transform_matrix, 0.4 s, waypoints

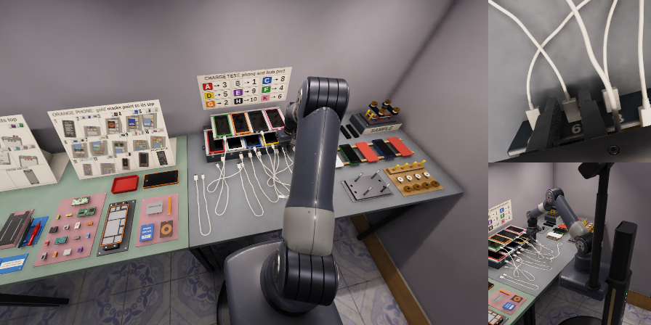R 583 -178 40, -1 0 -100, -1 100 0, 23. Base. Head -11 52. Camera 16 138 735, 60 -12 -79, -19 -98 0
matrix: -1.000 -0.005 -0.013 0.583 -0.005 1.000 0.001 -0.178 0.013 0.001 -1.000 0.040; gripper: 0.023
base: 0.000 0.000 0.000
head: -0.190 0.909

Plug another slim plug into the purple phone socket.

matrix: -0.993 -0.116 -0.005 0.575 -0.116 0.993 0.007 -0.176 0.004 0.007 -1.000 0.118
head: -0.191 0.908
